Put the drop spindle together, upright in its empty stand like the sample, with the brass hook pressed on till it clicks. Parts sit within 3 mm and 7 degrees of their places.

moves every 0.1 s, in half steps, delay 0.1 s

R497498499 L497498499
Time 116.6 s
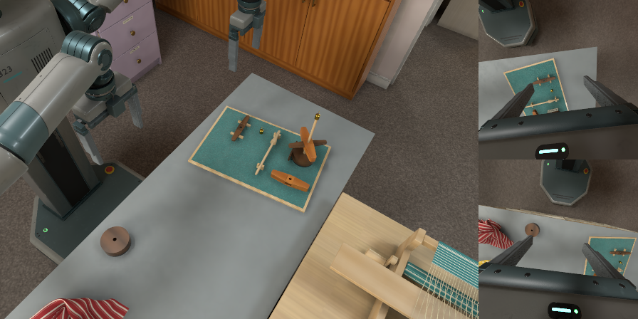C555 R437676383500600500554500584128e396622309 L516686481500600500554500584128e467610551

B500505500
B501517500
L499498503 B501533500
B501543500
B501545500
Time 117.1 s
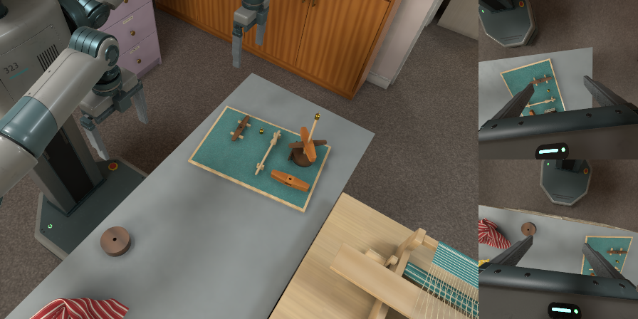C555 R441676388500600501554499584128e400622314 L520686487500600501554499584128e471610556

B502538500
B501523500
hold
hold
R489498493
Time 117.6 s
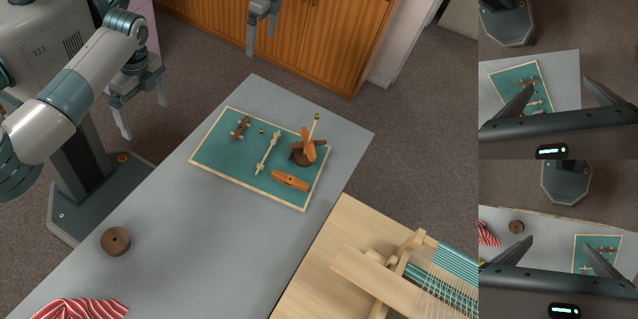C555 R450676401499600500554501584128e408622327 L528687500500600500554500584128e480609569

hold
hold
hold
hold
hold
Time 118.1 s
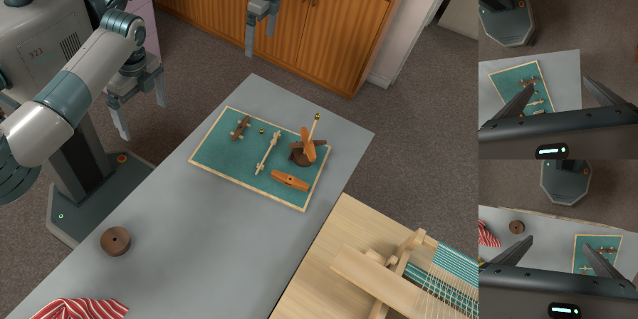C555 R449676401499600500554501584128e409622327 L528687500499600500554500584128e479610569

hold
hold
hold
hold
hold
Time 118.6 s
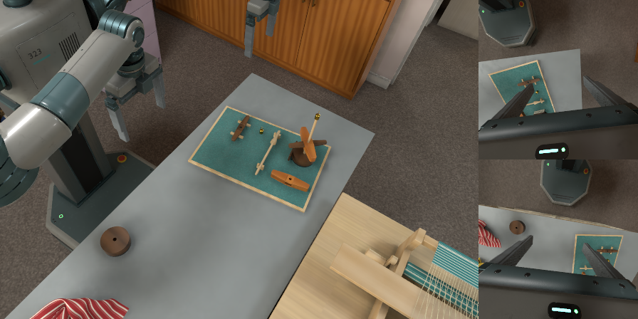C555 R449676401500600500554500584128e409622327 L528686499500600500554500584128e479610569

hold
L497496499499500498500
L500498500497502497500
L503500503496504495500
L508504504494504494500e495510512
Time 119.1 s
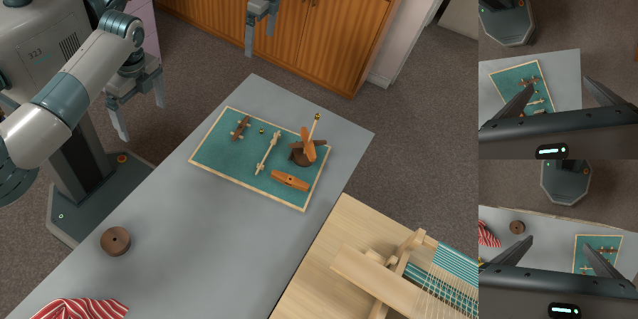C555 R449676400500600500554500584128e409622327 L528686499501600499554500584128e479610569

L510504505491506492500
L514506504488508489500e488518523
L516508505487510487500e487526530
L520508504484512484500e485532532
L522508503484514482500e484538535
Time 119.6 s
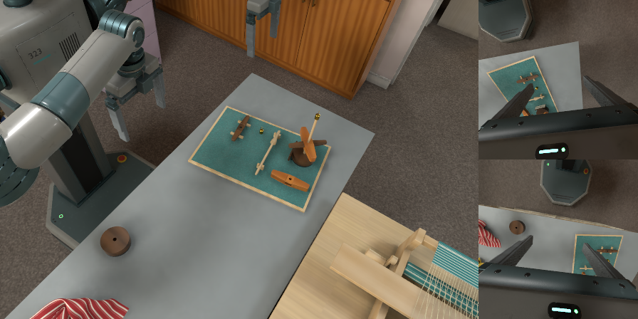C555 R449676401500600500554500584128e409622327 L531688500506600493558502582128e477614574

L525510500481516481500e483544537
L526512496480518477500e481550540
L526512489477520476500e481558540
L527510481476522472500e481566540
L527510472475524468500e483574537
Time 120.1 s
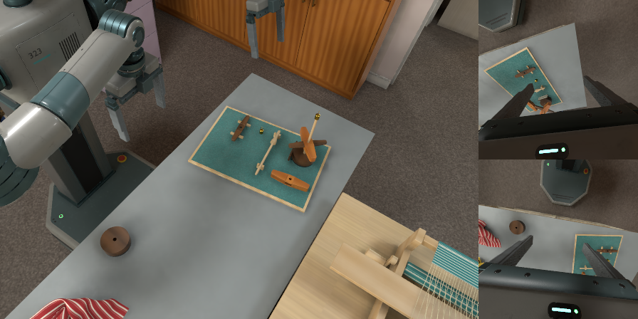C555 R449676401500600500554500584128e409622327 L537691500519595477568504573128e473623582

L526506462474526466500e483582537
L524502452473530463500e488590529
L523496440472532459500e491598524
L523490427472534454500e494600519
L519482416473536450500
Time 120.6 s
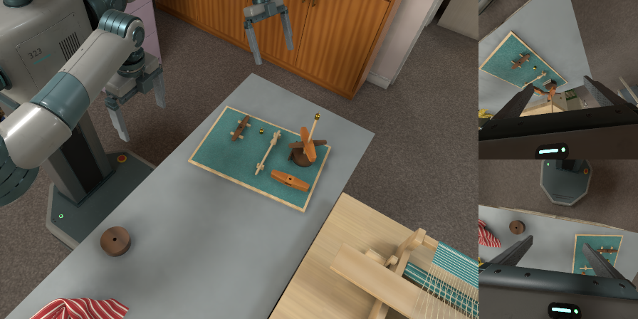C555 R449676401500600500554500584128e409622327 L543692491534582455582498557128e470640589

L516472406476538445500e505592503
L512460401478538438500e507584496
L512446401483538430500e510568492
L511436412491538421500e513542487
L512426427499536412500e508510493
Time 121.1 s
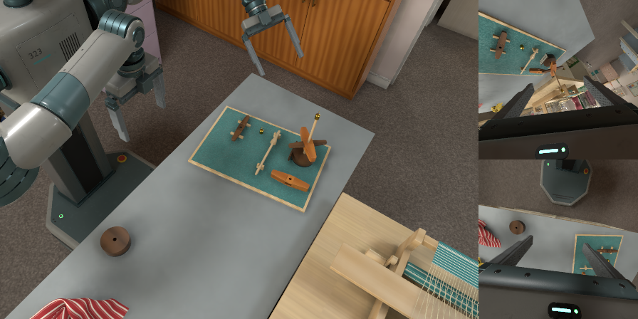C555 R449676401500600500554500584128e409622327 L547686472548557433588469537128e470658590

L509418444504534408500e503484501
L500408456506532408500e499476503
L486400458504534410500e496480506
L467390452500536410500e499492503
L445386440494542411500e507504496
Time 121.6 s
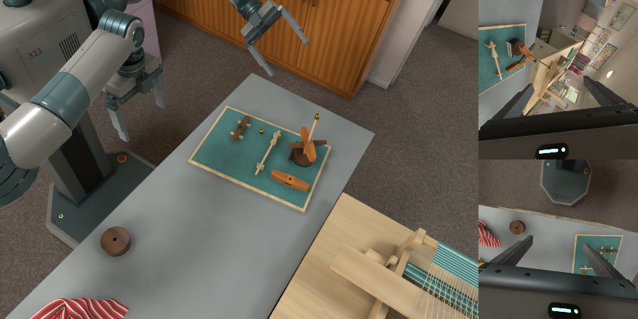C555 R449676401500600500554500584128e409622327 L548669461556525421559421517128e471656590

L421384431492546410500e514516491
L397390424490550411500
L376402423492554412500
L360422426495556413500
L347440432497558413500
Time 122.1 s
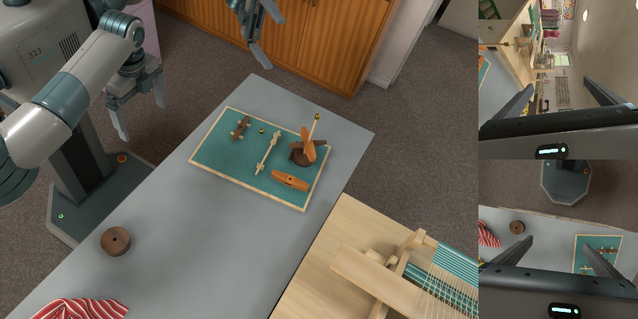C555 R449676401500600500554500584128e409622327 L531647447532492406506401511128e473658588

L335464438501560413500
L336490450504560417500
L342516461509558417500e539508464
L350538471514556420500
L364556481516554421500
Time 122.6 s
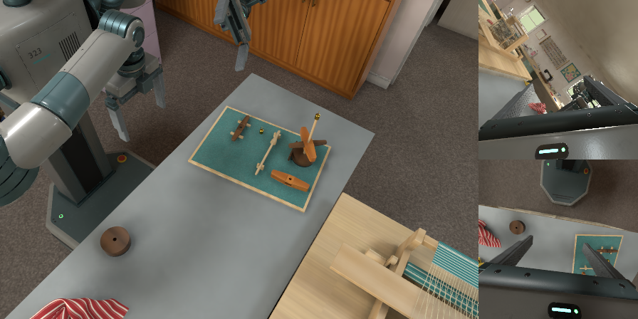C555 R449676401500600500554500584128e409622327 L500643436485488402454413517128e479662582

L377572492519554424500e539496460
L397586500522550426500e538492460
L416596508525548429500e536486463
L436600517528544430500e535484459
L455600523531542433500e535482459
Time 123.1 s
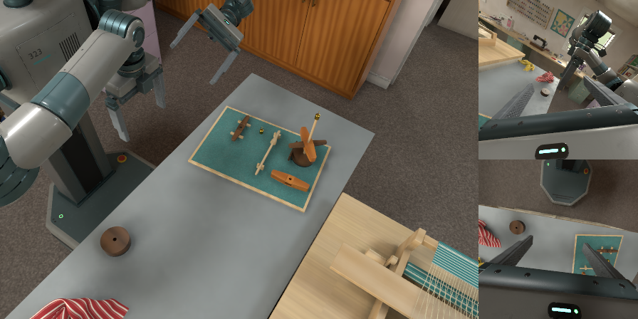C555 R449676401500600500554500584128e409622327 L478659436453518414423443530128e486661575

L476598529531538435500e532480462
L492594532531534439500e529478465
L507588535529530442500e524476471
L518578536531526446500e524474471
L527570537530524450500e524476469
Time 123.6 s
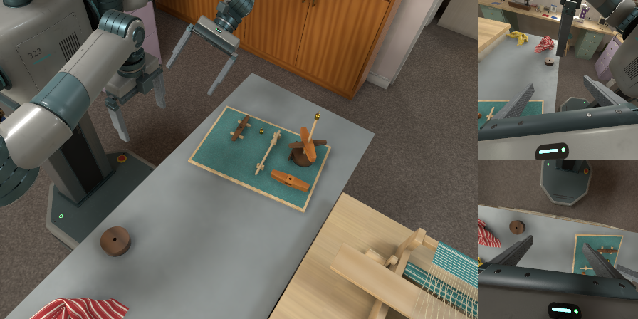C555 R449676401500600500554500584128e409622327 L475678442450556434414472542128e491657569

L533560538529520453500e519478473
L539550536528518457500e519476473
L540540533525514460500e515476476
L540532531522512465500e513476477
L537526528520510470500
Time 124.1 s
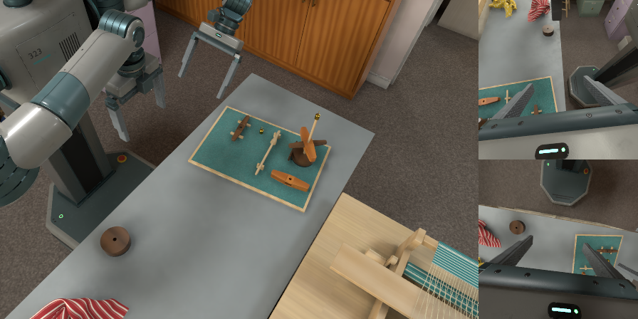C555 R449676401500600500554500584128e409622327 L482690449463580452414491550128e495652564

L533520525517508474500
L528514522516506478500
L522508516511504484500
L514504512509502489500
L508502506506502492500
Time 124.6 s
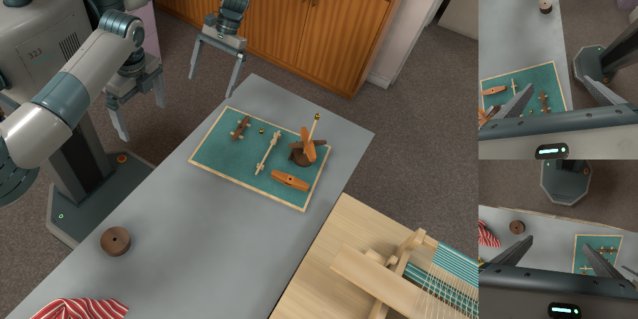C555 R449676401500600500554500584128e409622327 L489694454475589463416499554128e496649562

hold
hold
L498498501
hold
hold
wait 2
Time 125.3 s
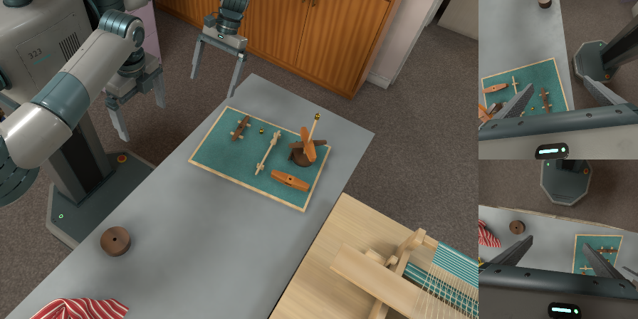C555 R449676401500600500554500584128e409622327 L490694454477591465416500554128e496648561

L495496497
L493496498
hold
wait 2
R505504503501504502460
R516514505504510505460
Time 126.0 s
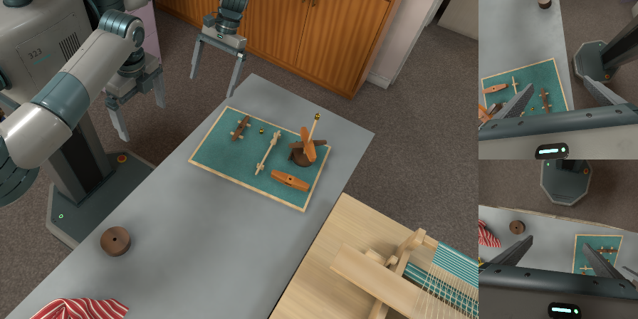C555 R449676401500600500554500584128e409622327 L489694454477591465416500555128e496648561

R538528513507522508460
R558542517511530513460
R574552522513538515460
R582556526516542516485
R585558529518544515500
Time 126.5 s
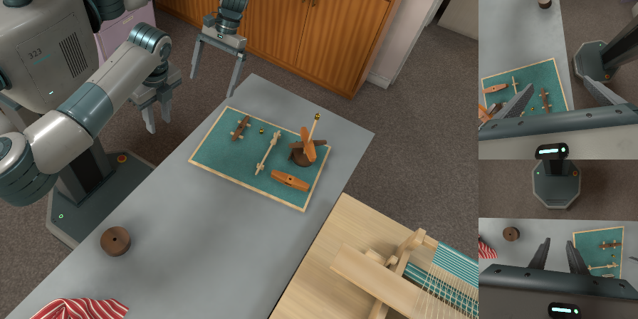C555 R459683403492599507568500573036e414627330 L490694454477591465416500554128e496648561

R585558529519544513500
R588558530519544513500
R590558530520546510500
R592558529520546510500
R592558529521546508500
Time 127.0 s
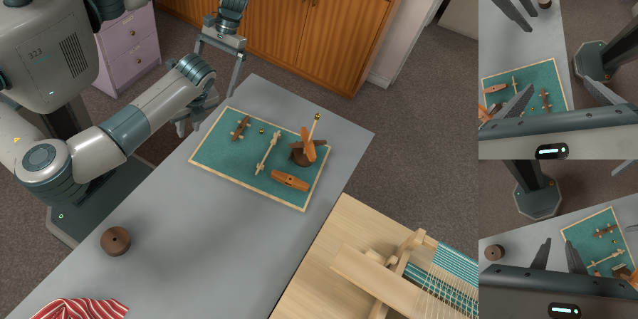C555 R477695409486596523587501549036e423639336 L489694454477591465416500554128e496648561

R592558529523546507500
R592558531523546505500
R594556530524546503500
R596556530523544501500e526556536
R598556529523546501500 Le500494500
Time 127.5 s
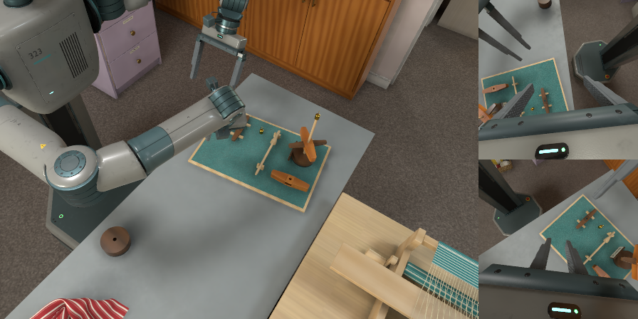C555 R496707415491590542598501520036e429651343 L489694454477591465416500554128e496648561

R598556529523546501500
R600554528525546498500
R600554528524546496500
R599554527523546494500
R601554526523546493500
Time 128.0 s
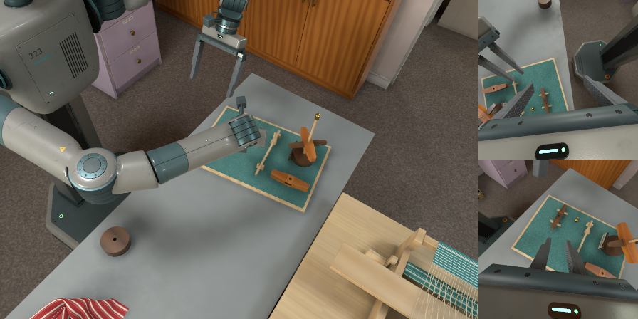C555 R517719421505582557599501489036e433663350 L489694454477591465416500554128e496647561

R599552525522546491500
R592550523522542491500
R575538518518534490500
R554526512512526492500
R532512507506516494500
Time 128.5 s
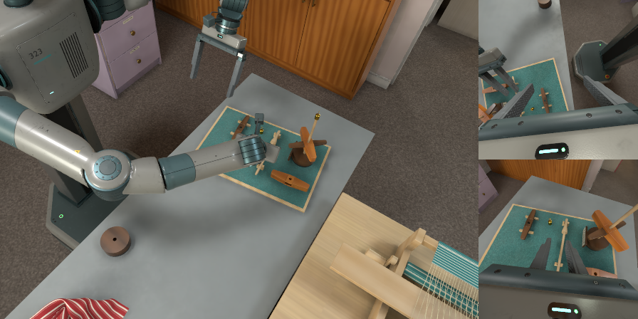C555 R535729426525573564593501462036e436674358 L490694454477591465416500554128e496647561

hold
hold
hold
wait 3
R494496500
R493494498
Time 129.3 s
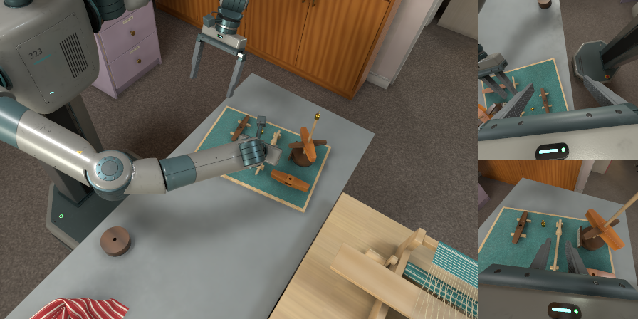C555 R538730426530571564590500457036e436677360 L489694454477591465416500554128e496647561

hold
hold
hold
R498506501500500500494
R498516501
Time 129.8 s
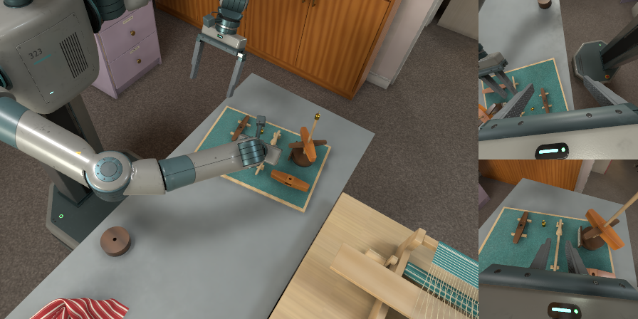C555 R538730426530571564590500457036e436677359 L489694454477591465416500554128e496647561

R499532503
R498546501502502499500
R498552501
R498550501
R498538501
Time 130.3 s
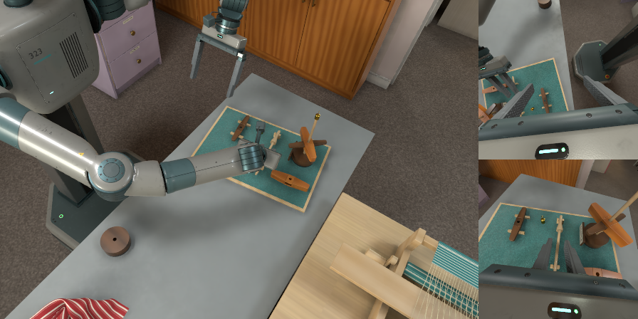C555 R538737426530571564590500457030e435681361 L489694454477591465416500554128e496647561

R496526499
R496514499
hold
hold
R497498499500500500470
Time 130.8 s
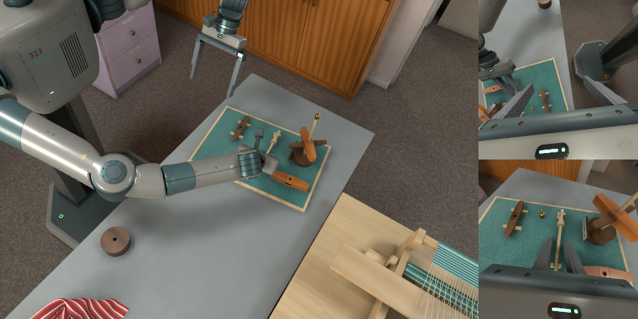C555 R538743426531570564590500457030e435684363 L489694454477591465416500554128e496647561

hold
hold
hold
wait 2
R496482499 L505508503500498500460
R496464499 L516520505502498499460
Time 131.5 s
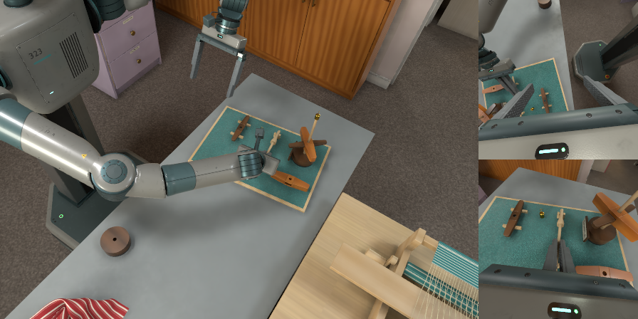C555 R538743426530570564590500457006e435684363 L489694454477591465416500554128e496647561

R490432495496498499500 L536544514504494499460
R479408488492498502500 L553564521503492497460
R450404468481496506500 L571586530505490496460
R419416444473494513500 L583598534505490496482
R392430428463492516500 L588606537507490496500
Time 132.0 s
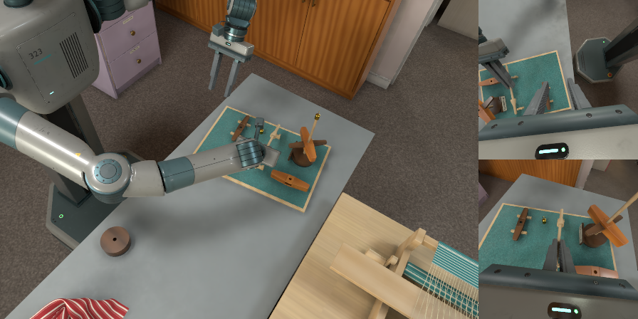C555 R536731425530573561590499457006e435676356 L497703457479591465414500551048e495651563

R380442417460492519500 L589608534507488496500
R377444414456492521500 L585604533506488494500
R377446412456492521500 L578594531506490494500e503524495
R374446411454492521500 L561572526504492494500e504516492
R373450409454492521500 L542548518e506506492
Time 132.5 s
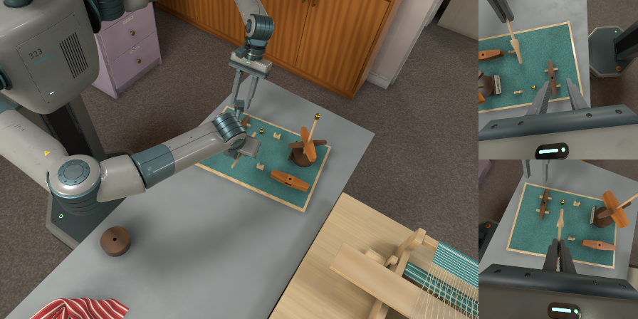C555 R514718409518590540592498462006e427655340 L515725464483593468411499545040e494658564

R371454407454492521500e465404469 L522526510503496497500e504506492
R371458407454494519500
R370462406452494520500
R370470406452494520500
R372476405452492520500
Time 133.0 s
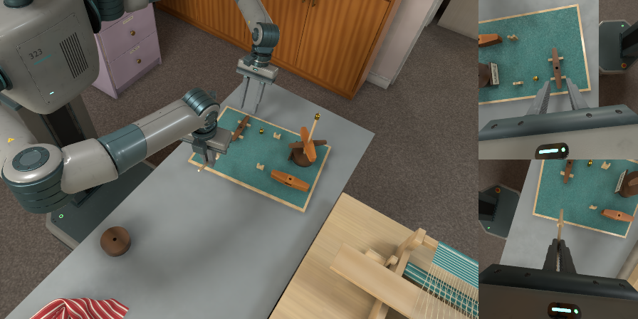C555 R489709391505599510594499466006e418635332 L521731466485594469409500542040e495659564

R372480403451492518500
R372488403451492518500e467444488
R370494404449494517500
R372500405449494517500
R373502407451494516500
